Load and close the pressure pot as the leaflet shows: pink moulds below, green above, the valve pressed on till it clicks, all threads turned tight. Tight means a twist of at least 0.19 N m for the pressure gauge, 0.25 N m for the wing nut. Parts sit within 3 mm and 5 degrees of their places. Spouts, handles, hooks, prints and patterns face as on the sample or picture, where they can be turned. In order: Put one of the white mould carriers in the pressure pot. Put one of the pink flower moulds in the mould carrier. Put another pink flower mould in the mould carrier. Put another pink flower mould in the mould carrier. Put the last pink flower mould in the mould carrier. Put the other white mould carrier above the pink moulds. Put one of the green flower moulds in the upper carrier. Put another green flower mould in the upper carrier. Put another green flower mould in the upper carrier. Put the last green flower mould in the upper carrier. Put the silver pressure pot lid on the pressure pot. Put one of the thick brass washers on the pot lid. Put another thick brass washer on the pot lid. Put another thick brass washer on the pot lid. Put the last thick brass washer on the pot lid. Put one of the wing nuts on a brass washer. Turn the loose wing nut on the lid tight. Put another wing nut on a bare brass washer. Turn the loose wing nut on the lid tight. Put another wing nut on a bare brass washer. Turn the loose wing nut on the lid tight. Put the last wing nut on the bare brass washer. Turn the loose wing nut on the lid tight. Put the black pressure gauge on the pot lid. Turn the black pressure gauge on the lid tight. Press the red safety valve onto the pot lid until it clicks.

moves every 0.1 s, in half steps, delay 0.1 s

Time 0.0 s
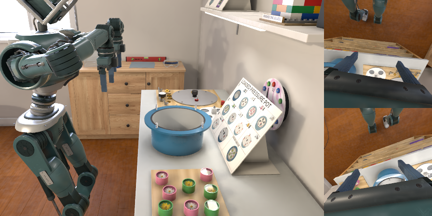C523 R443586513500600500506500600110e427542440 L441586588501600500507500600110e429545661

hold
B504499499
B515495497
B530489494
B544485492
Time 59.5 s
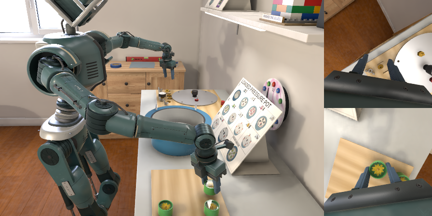C523 R542643429521596516561499421045e456577419 L513632701514598516575500434056e439562662

R471438589500464500500e493468486
R467448600500460500500
R465450601502462501500
R465452601502466501500
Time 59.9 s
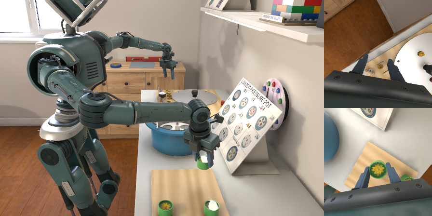C523 R536630446518596519576498435045e454571415 L513632701514598516575500434056e439562662

R467452603502466501500
R466458604500464500500
R467462607500460500500
R464474608501462503500
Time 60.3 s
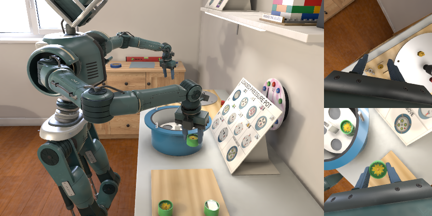C523 R528620467512596523590499457045e456567417 L513632701514598516575500434056e439562662

R464484610501466503500
R462494611502466501500
R462502611500464500500
R463510609500462500500
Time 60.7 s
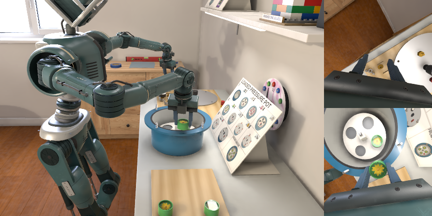C523 R520616491505597525598499483045e463567424 L513632701514598516575500434056e439562662

R463516609500462500500
R464520608502462501500e538506563
R463526605502464501500
R469538592500468500500
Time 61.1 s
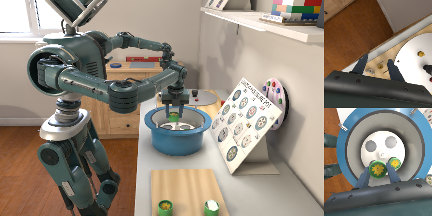C523 R512619514498597525599500510045e471569437 L513632701514598516575500434056e439562662

R475552572500474500500
R486548543500486500500
R493536519
R498518503
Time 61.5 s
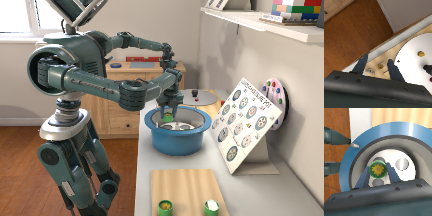C523 R506628529493597524596500529045e476573449 L513632701514598516575500434056e439562662

R500506500
hold
hold
R502508501
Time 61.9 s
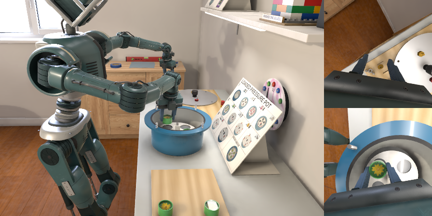C523 R506631530493597524596500529045e476574449 L513632701514598516575500434056e439562662

R502518501501498498500
R502526501
R503528499
R502526501
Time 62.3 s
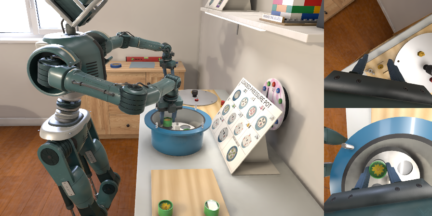C523 R507635530493597525596499529045e475576449 L513632701514598516575500434056e439562662

R500520500500500500513
R500510500
hold
R500500500
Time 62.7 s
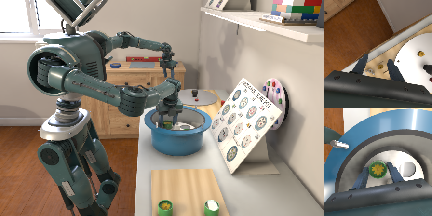C523 R507638530493597525596499529057e475578450 L513632701514598516575500434056e439562662

hold
hold
R500486500
R501470498
R504450486498500499500
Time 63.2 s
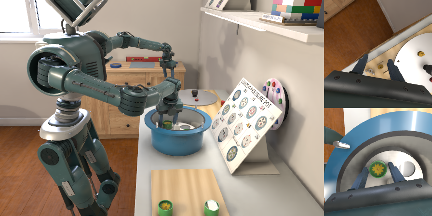C523 R507637530493597525596499530058e475578450 L513632701514598516575500434056e439562662

R506438468496498500500
R514440438492494497500
R521450411491490496500
R526462393488488497500
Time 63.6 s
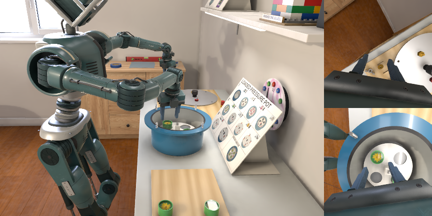C523 R509625521494598521595499532058e475571445 L513632701514598516575500434056e439562662

R527472389488488497500
R529484385486488496500
R527492384486488496500
R527500384486488496500
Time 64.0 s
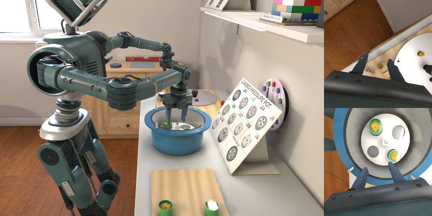C523 R515620497496599512591499541058e470566434 L513632701514598516575500434056e439562662

R529506385487488494500
R529514385487488494500
R529518385487488494500
R528524387487488494500
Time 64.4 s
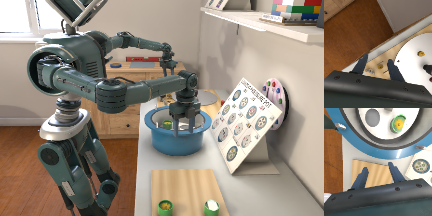C523 R521621473500600502587499549058e463564425 L513632701514598516575500434056e439562662

R528530390487488491500
R528534390487488491500
R528534390488488492500
R528532390488488492500e484502485
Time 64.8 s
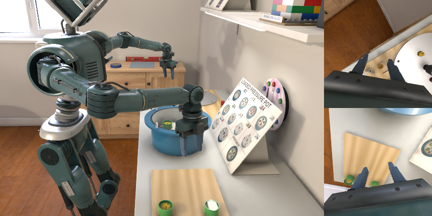C523 R528627449505600494583499556058e458566419 L513632701514598516575500434056e439562662

R528534390488490492500
R527532391489488491500
R527534391489488491500
R526530398488490492500
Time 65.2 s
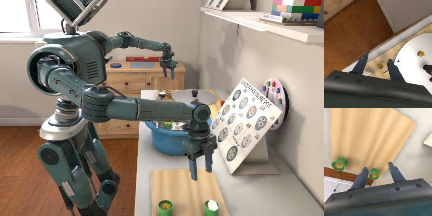C523 R534635426512598487577499563058e455567417 L513632701514598516575500434056e439562662

R524526411490490493500
R518520435492492495500
R513512458
R506506480497498498500
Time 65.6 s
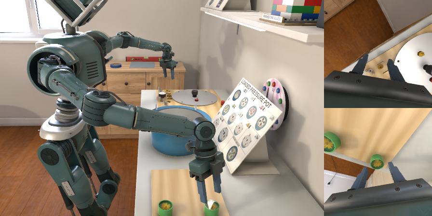C523 R539640409517597482573500568058e455570417 L513632701514598516575500434056e439562662

hold
hold
hold
R502508501500502500500
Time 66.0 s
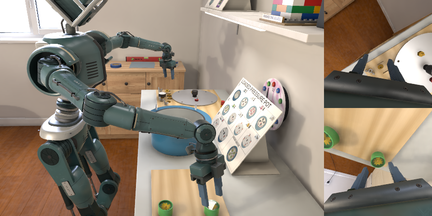C523 R539640407518597481573500568058e456571418 L513632701514598516575500434056e439562662

R503518502500504500500
R503532502500506500500
R502538501
R500536500
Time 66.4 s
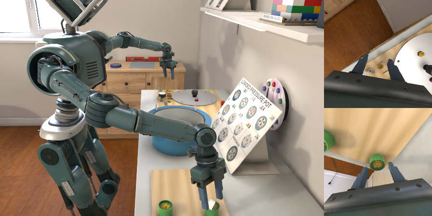C523 R540645408517597480575500566058e457573419 L513632701514598516575500434056e439562662

R500524500
R500512500
hold
hold
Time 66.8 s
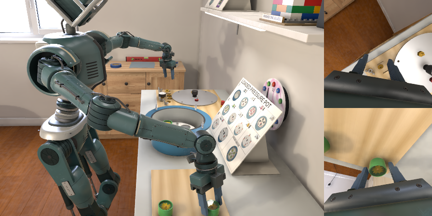C523 R540649407517596480575500566058e458575421 L513632701514598516575500434056e439562662

R500500500500500500485
hold
hold
hold
hold
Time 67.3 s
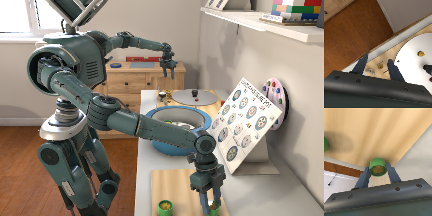C523 R540649407517596480575500566045e458575421 L513632701514598516575500434056e439562662

hold
R501486503500500500497
R498468506500500500497
R495446523500502500497
R489432543500508500500
R480436568500528500500
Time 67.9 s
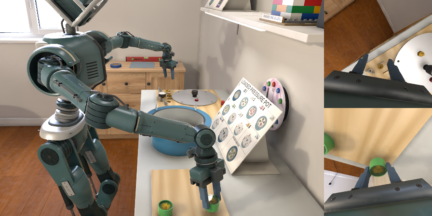C523 R539643410517597480575500566045e456572419 L513632701514598516575500434056e439562662

R471450589500548500500
R468462601500552500500
R468464605500550500500
R467464607500546500500
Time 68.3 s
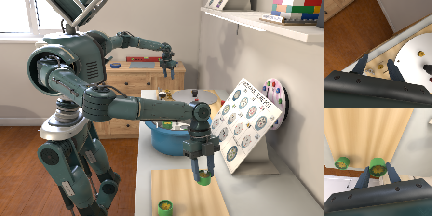C523 R534632427511596476590500543045e456567417 L513632701514598516575500434056e439562662

R468464608500546500500
R468464608503546499500e533484533
R468466608503546499500e532484535
R467466607500550500500
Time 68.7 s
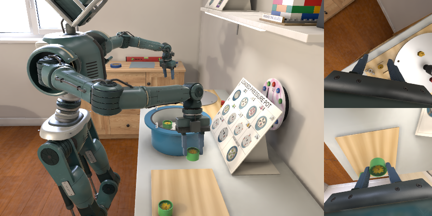C523 R526624449503596474599500510045e462564423 L513632701514598516575500434056e439562662

R467470607500552500500
R467472610500550500500
R466480611500544500500e537488557
R467490614500544500500e535480561 Le501498498
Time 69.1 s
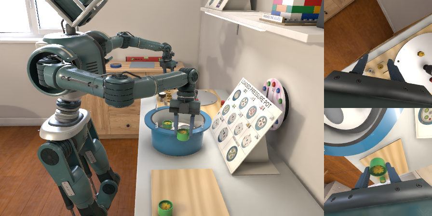C523 R519617472494597475597500475045e469562433 L513632701514598516575500434056e439562662

R468496613500546500500e533488567
R469510606502546501500
R471524596503542499500
R477550576501534498500
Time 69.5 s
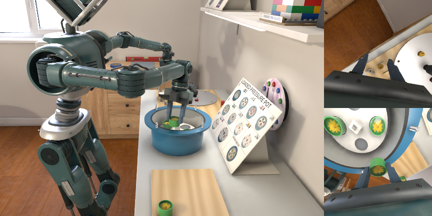C523 R512617496486596478584500445045e476560446 L513632701514598516575500434056e439562662

R484566554500522500500
R490562530500512500500
R497542512
R499520502
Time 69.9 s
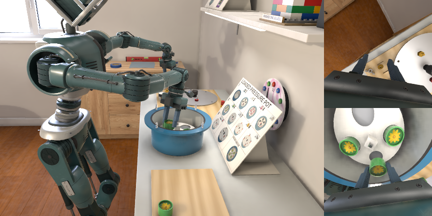C523 R508628508482596481572500431045e478568455 L513632701514598516575500434056e439562662

R500506500
hold
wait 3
R501498498
hold
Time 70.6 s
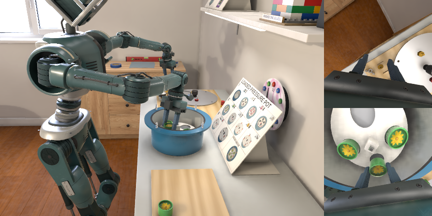C523 R508631508482597481572500431045e478569455 L513632701514598516575500434056e439562662

hold
hold
R498510499
R496520500
R494526498501500503500
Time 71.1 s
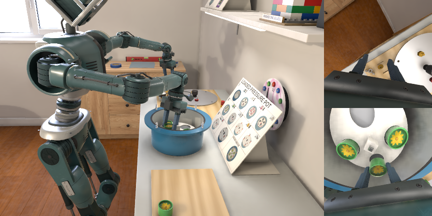C523 R508632508482597481572500431045e478569455 L513632701514598516575500434056e439562662

R496528500
R497526501
R499520502500500500513
R500510500
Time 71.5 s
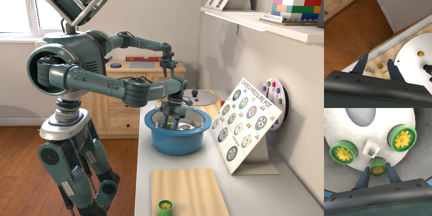C523 R507638508481596481572501431045e478572455 L513632701514598516575500434056e439562662

hold
hold
hold
hold
R500486500
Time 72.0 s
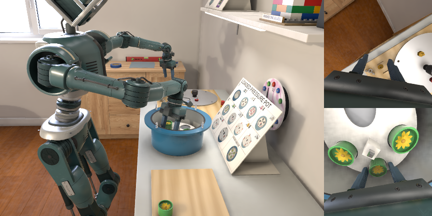C523 R507638508481596481572501431058e478573455 L513632701514598516575500434056e439562662

R500470500
R500442493
R499420483
R498414458500502500500
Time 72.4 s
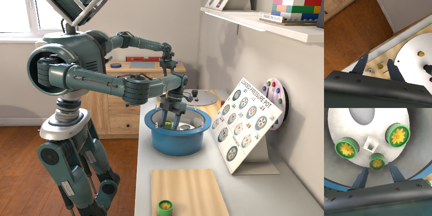C523 R507630507481596481572500431058e478570454 L513632701514598516575500434056e439562662

R496422436e484446444
R495442419499502502500e473442435
R495464411499504502500
R495496404499504502500
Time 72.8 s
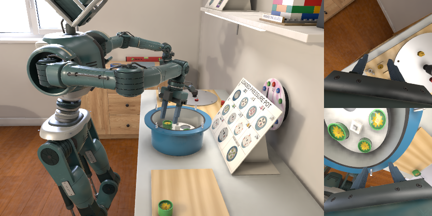C523 R506615493481596481571500430058e474558443 L513632701514598516575500433056e439562662

R495518397500504500500
R493534393500504500500
R494536391500504500500
R494536391500504500500
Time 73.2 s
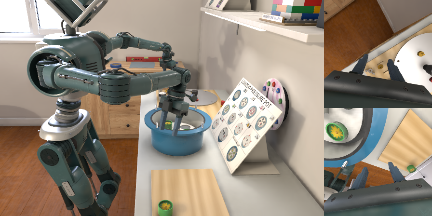C523 R505619471481596482569501428058e466559428 L513632701514598516575500434056e439563662

R494536391499504502500
R494536391498504499500
R496534392498504499500
R493534393500504500500
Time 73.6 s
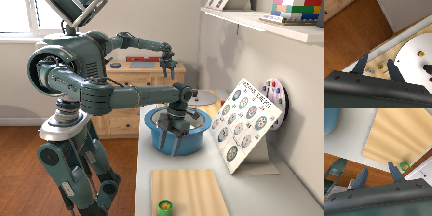C523 R505627448480597483567500426058e455562416 L513632701514598516575500434056e439563662

R493536393500504500500e464504472
R496536392498504499500e461506475
R497534394498504499500e465516480
R496532400
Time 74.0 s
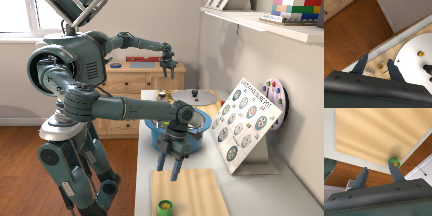C523 R504634425480597483564500424058e447564410 L513632701514598516575500434056e439563662

R494530410500502500500
R497520434498502499500
R498512458498502499500
R499506483
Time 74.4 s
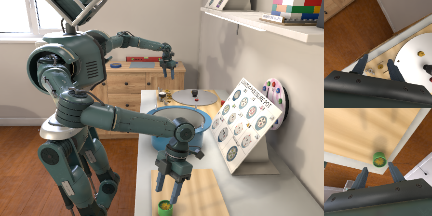C523 R503639408480597483563500422058e442567407 L513632701514598516575500434056e439562662

R499502494
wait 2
R499508502
R499520502
R499534502
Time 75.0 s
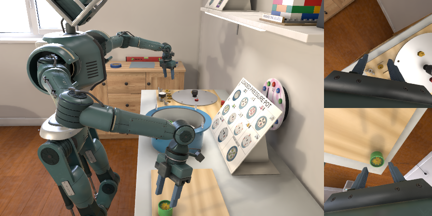C523 R503640407480596483563500422058e442567407 L513632701514598516575500434056e439562662

R502540501500502500500
R500536500
R500524500
R500512500
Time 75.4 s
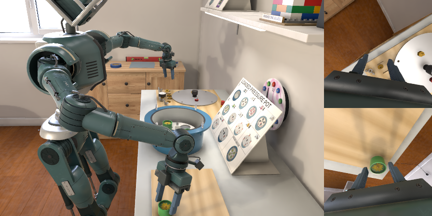C523 R503648407479596483562500422058e444570408 L513632701514598516575500434056e439562662

hold
hold
R500500500501500498484
hold
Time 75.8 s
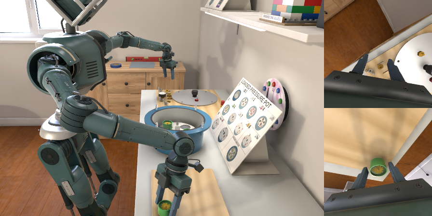C523 R503650407479596483562500422058e444571409 L513632701514598516575500434056e439562662

hold
hold
hold
hold
R499486502
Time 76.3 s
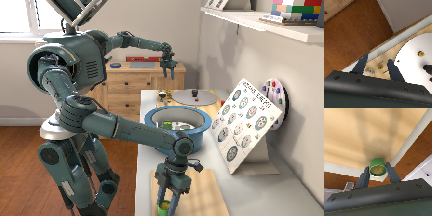C523 R503650407480597484562500422045e443571408 L513632701514598516575500434056e439562662

R501470506
R504448519
R508436536500496500500
R515440555500468500500
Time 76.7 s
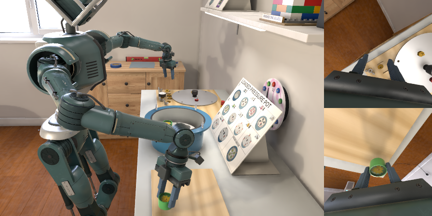C523 R503642410480597484562499422045e443569408 L513632701514598516575500434056e439562662

R518454569499438502500
R521464585499426502500e518478509
R524464596502430501500
R525464602502432501500
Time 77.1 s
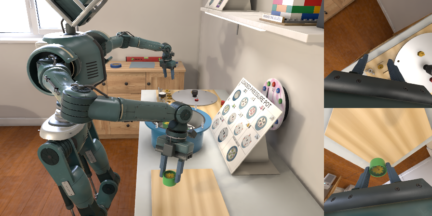C523 R507632425489597476589499454045e445564408 L513632701514598516575500434056e439562662

R525464604500432500500
R525466604500432500500
R525466604502432501500
R525466604502432501500
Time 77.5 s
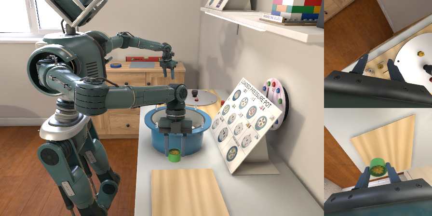C523 R512625447501596474600499503045e452561414 L513632701514598516575500434056e439562662

R525466604500430500500
R525470604500428500500
R525476604500428500500e540484545
R524484606502432501500e540482549
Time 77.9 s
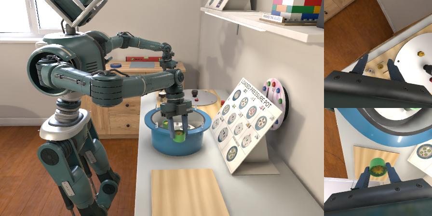C523 R517618470514596478585500553045e461558422 L513632701514598516575500434056e439562662

R525490609502436501500e543488559
R524498613500434500500e540500559
R524502613500430500500
R523512612500428500500
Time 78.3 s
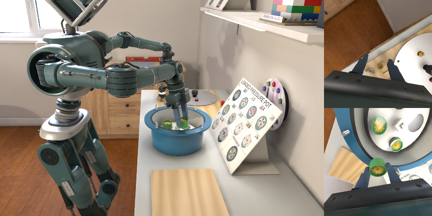C523 R522616496523597488544500590045e472556438 L513632701514598516575500434056e439562662

R523516612500428500500
R521522611500428500500
R522526607500430500500
R517540592503440499500
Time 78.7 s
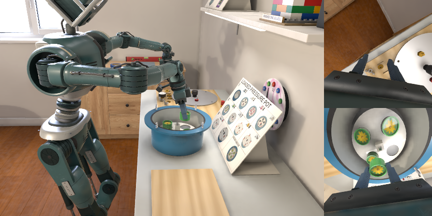C523 R526620517526597499499501600045e477559449 L513632701514598516575500434056e439562662

R514550571503454499500
R507548540500474500500
R504536517
R500518504
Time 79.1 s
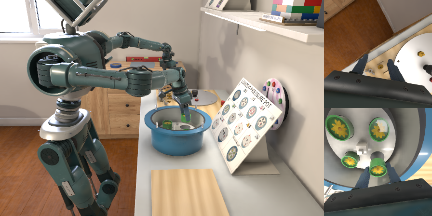C523 R528630530524597507472500596045e480565460 L513632701514598516575500434056e439562662

hold
hold
R501500498
R501502498
R501510498501500498500
